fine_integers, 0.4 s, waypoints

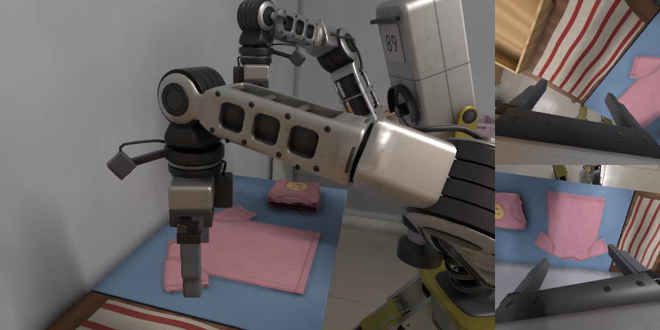R 395 -86 319, 0 0 -100, 0 100 0, 110. L 480 273 219, 0 0 -100, 0 -100 0, 110. Base. Camera 430 699 492, -3 -95 -32, -100 2 2
39470,-8559,31933,1,-31413,-2,11000,47962,27346,21898,31410,12,-14,11000,0,0,0

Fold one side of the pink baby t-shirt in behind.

39454,-8599,31967,1,-31415,3,11000,47915,27354,21925,31411,18,8,11000,1828,-206,-2172
